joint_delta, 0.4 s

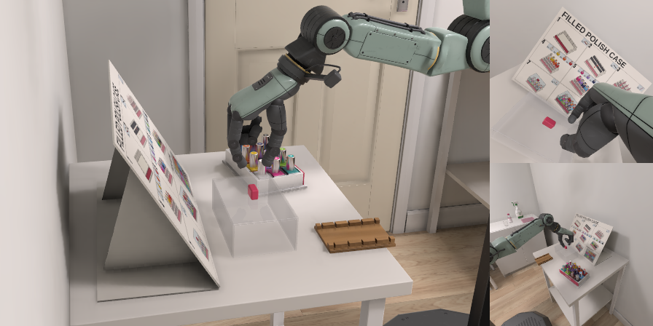R joints -9 1 104 -8 -69 13, 583 73 127, 0 -1 -100, 100 -5 0, 13, tips 19 34 149, 20 80 150, 8 53 89, -13 48 79. Torso joints 798. Base. Camera 865 1152 632, -22 -88 -42, -97 23 2

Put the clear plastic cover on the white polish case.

R473519457505525497501t500499500i500500500m500500500r500500500 B500500500
